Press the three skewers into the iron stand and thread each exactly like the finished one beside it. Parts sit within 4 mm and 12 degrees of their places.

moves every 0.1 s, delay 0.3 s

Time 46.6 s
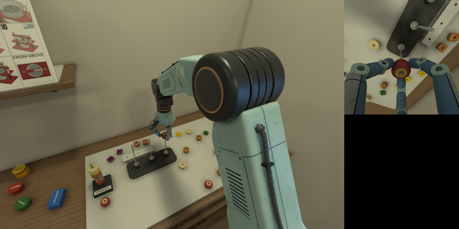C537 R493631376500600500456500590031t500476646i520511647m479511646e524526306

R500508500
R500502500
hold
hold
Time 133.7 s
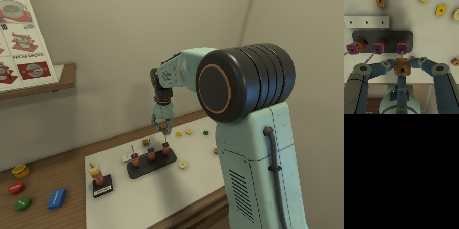C537 R493619376500600500600499493029t500479646i521512647m481511646e525523302

R500533501
R500525501
R500517501
R500509501
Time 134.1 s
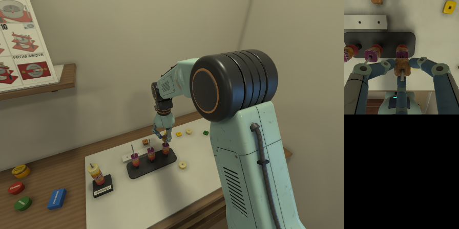C537 R493633376501600499600499493029t500479646i520512647m480511646e523527307

hold
hold
hold
Rt500504499i495496498m505497498
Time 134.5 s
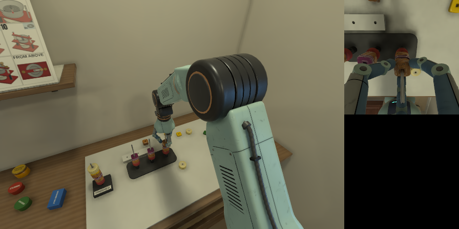C537 R493638376500600500600500493029t500479646i520512647m480511646e522528309

R500501501t500501500i499500500m501500500
R500500501t500498500i502501500m498501500
R500497501t500496500i504502500m497502500
R500486500t500488500i510504500m491506500
R500472500t500484500i512506500m486509500
R500460499t500488500i509505500m490506500
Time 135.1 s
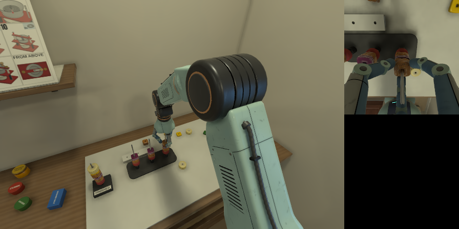C537 R493638376500600500600500493033t500477647i521513647m478512646e522528308

R504456499500501500500m495503500
R520465502500505500500t500499500
R538480504500510500500m501500500
R547494505500512500500
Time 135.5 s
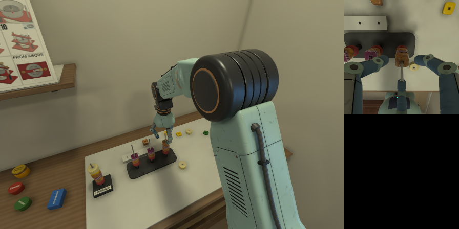C537 R493625376500600500600500493060t500462647i532519647m467519647e525524303

R549503505500512500500
R548510504500511500500
R548514504500511499500
R547518505500512499500
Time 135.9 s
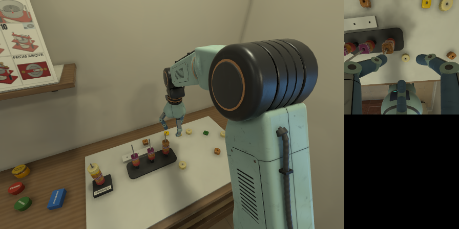C537 R509617378500600500598500478060t500462647i533519647m467519647e533521300

R544521505500512500500
R543524504500512500500
R543526504500512499500
R541528504500512499500
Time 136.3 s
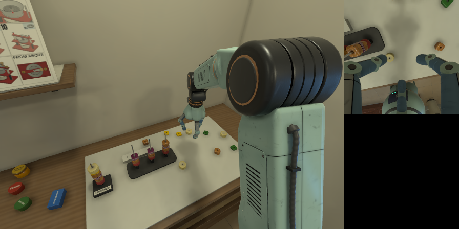C537 R530624379500600500592500461060t500462647i533519647m467519647e539521302

R539531504500512499500
R537532504500511499500
R535533504500511500500
R529530503501510500500
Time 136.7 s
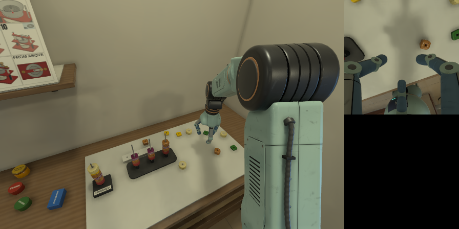C537 R549636381500600500583500445060t500462647i533519647m467519647e545525310

R523524502501508499500
R513514500
hold
R500500500500500500500
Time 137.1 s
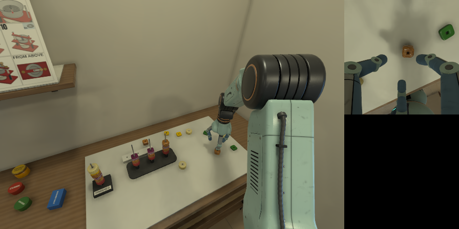C537 R563650382499600500574500432060t500462647i533519647m467519647e551531317

hold
R500502500t500505500i495497500m504497500
R499515500500502500500
R498528500t500505500m504497500
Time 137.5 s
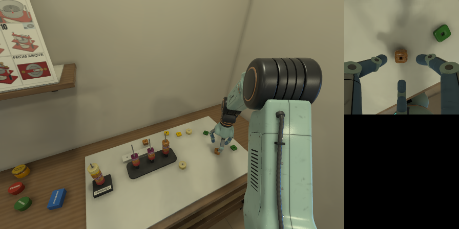C537 R565652382500600500572500431060t500462647i533519647m467519647e552532318

R499527500500501500500t500505500i495497500m504498500
R499519500t500505500i495497500m504498500
R499510500t500505500i495497500m504498500
R500505499t500505500i495497500m504498500
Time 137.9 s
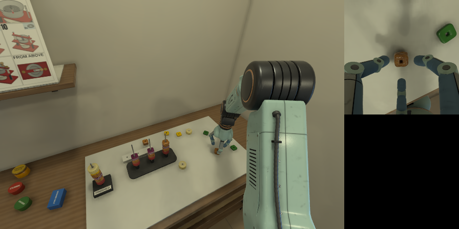C537 R565660382500600500571500429050t500467647i528517647m471517646e552536322

Rt500505500i495497500m504498500
Rt500505500i495497500m504498500
Rt500505500i495497500m504497500
Rt500500499i500500499m504497500
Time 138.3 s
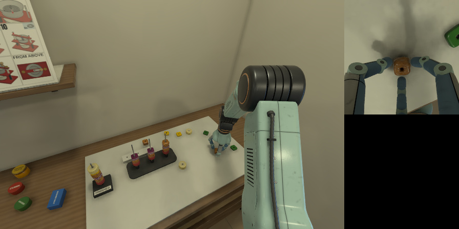C537 R565664382500600500571500429038t500474647i523513647m476514646e553537324

Rt500499499m504497500
Rm504498500
Rt500503499i497497499m502499499
Rt500507498i492495497m505498497
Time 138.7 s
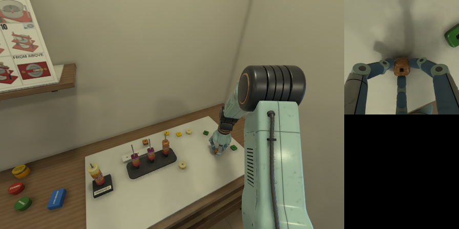C537 R565664382500600500571500429032t500475647i521513647m480512647e553537323

Rt500508498i490494497m506497497
Ri491495497m506496497
R499498500
R495487499500499500500
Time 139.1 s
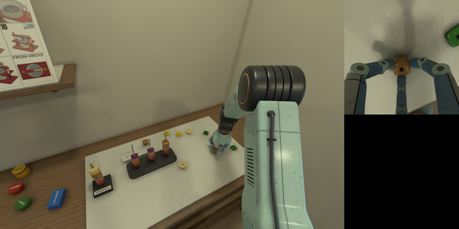C537 R565664382500600500571500429030t500476646i520512646m481511646e553537323

R489474498500496500500
R477466496500493500500
R467464493500491500500
R461465492500490500500
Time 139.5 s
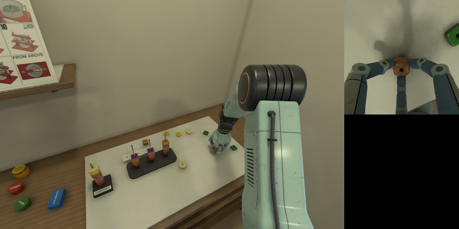C537 R563660381500600500572500430029t500477646i519512646m481510646e551534320

R458466492499490500500t500507497i491493496m508496496
R457468492499490500500t500508497i490493495m509495496
R456469492500489500500t500509497m510495496
R457471492500489500500i489493495m509495496
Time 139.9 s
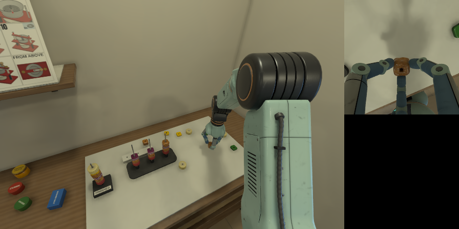C537 R548645379500600501581500441029t500477646i519512646m481510646e543526310

R455472492499490501500
R455473492499490501500
R455474492500490501500
R454475491500490501500
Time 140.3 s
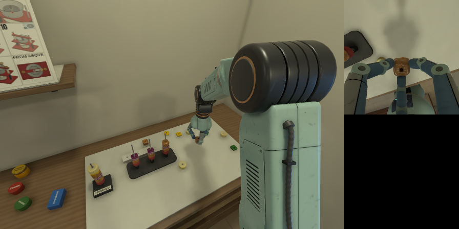C537 R529631376501600501589499455029t500477646i519512646m482510646e536521301

R453476491499490500500
R453477492499490500500
R452478491500490501500
R452479491500490501500
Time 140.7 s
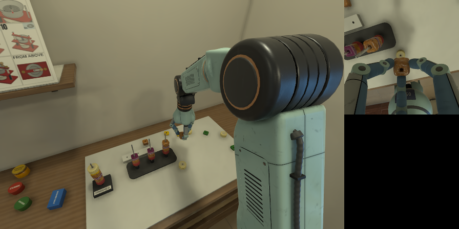C537 R509620372500600500595500469029t500477646i519512646m482510646e531519296

R451480491500490501500
R458485492499491500500
R467489494499493500500
R482495497500496501500
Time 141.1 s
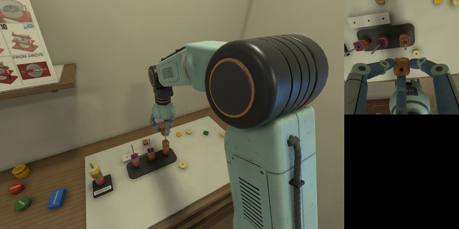C537 R487610368501600500599500484029t500477646i519512646m482510646e525520295

R494498499
hold
hold
R500519502
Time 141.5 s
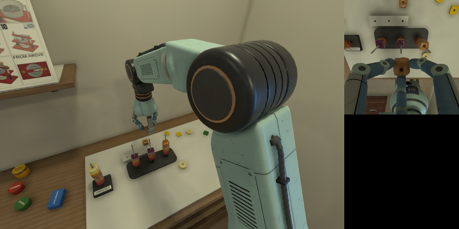C537 R475606366500600500600500493029t500477646i519512646m482510646e522521295

R500537503
R500535503i490492495
R500524501
R501524500
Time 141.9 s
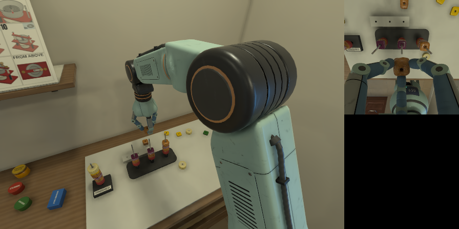C537 R475611367500600500600500493029t500477646i519512646m482510646e520522298

R501531500
R500534501
R500533501
R500526500
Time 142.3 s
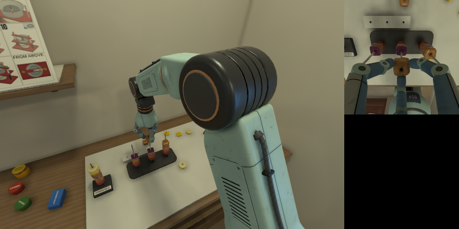C537 R475624367500600500600500493029t500477647i519512646m482510646e518525301

R500517500
R500508500
R500503500
hold
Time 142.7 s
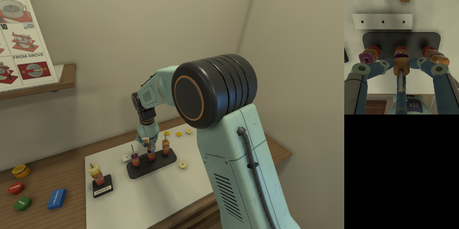C537 R476637367500600500600500493029t500477647i519512646m482510646e516528305

hold
Rt500507497i493494497m507496497
R500501500t500502499i497498499m502499499
R500500500t500499500i501501500m499501500
R500497500t500497500i503502500m497502500
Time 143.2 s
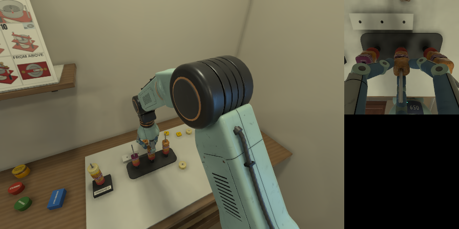C537 R475638367500600500600500493029t500477647i519512646m482510646e516528305

R500485500t500495500i504502500m496502500
R500470500t500485499i513507499m487508500
R501458500t500488500i511506500
R500453502500498500500t500492500
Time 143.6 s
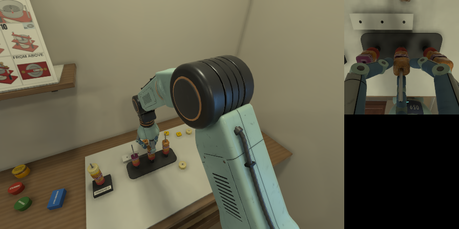C537 R475636367500600500600500493035t500473647i522513647m479512646e516527304

R495464511500491500500
R490478522500484500500
R487498529499482499500i501500500
R486513532500481499500
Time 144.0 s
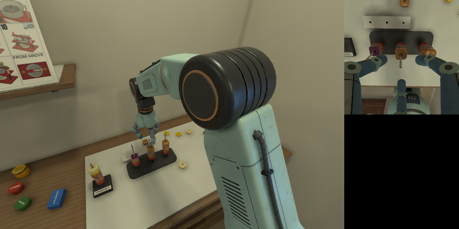C537 R474618369500600501600500499060t500462646i532519646m467519646e519524300

R487523529500481500500
R489526525500482500500
R490529524501481500500
R491531522501481501500
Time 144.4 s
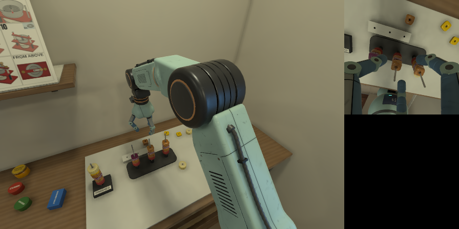C537 R469621381500600500596500527060t500462647i533519646m467519646e513533310

R492532519501482501500
R492532518501482500500
R493534517500481500500
R493534516500482500500
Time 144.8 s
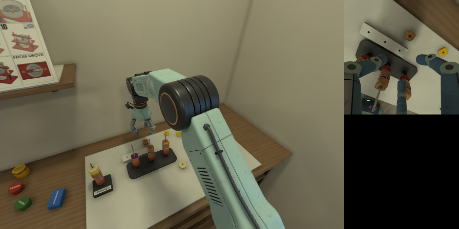C537 R465635391500600500585500553060t500462647i533519646m467519646e508545320

R494529513501485501500
R496524509501487501500
R498513505
R499504502500498500500
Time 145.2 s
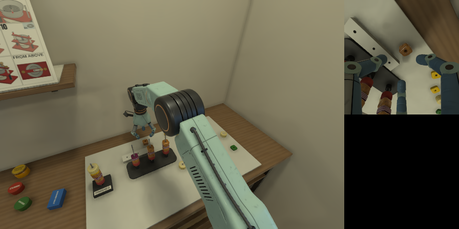C537 R462649398500600500568500574060t500462647i533519646m467519646e504557327

hold
hold
R500515500500502500500t500505500i496497500m504498500
R500530500500503500500
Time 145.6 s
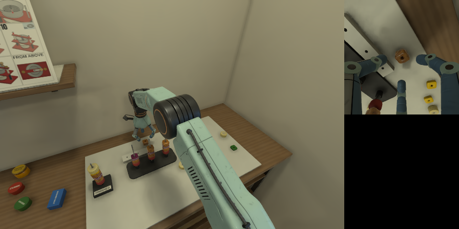C537 R462652399500600500563500578060t500462647i533519646m467519646e503560329

R499529501t500505500
R499519501t500505500i496498500m503498500
R500510500t500505500i496498500m503498500
R501505499t500505500i496498500m503498500
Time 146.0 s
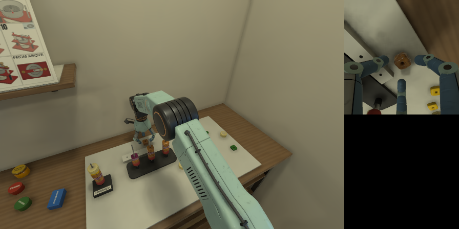C537 R462661399500600500565500576052t500467646i530517646m470517646e503564330

Rt500505500i496498500m503498500
Rt500505500i496498500m503498500
Rt500505500i496498500m503498500
Rt500505500i496498500m503498500
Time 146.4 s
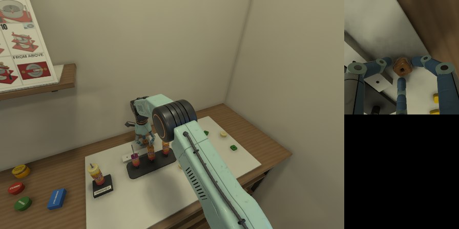C537 R462664399500600500565500576042t500473646i525515646m473515646e502566331

Rt500505500i496498500m503498501
Rt500505500i496498500m503498501
Rt500501500i498499500m501500500
Rt500504498i494496497m505497497
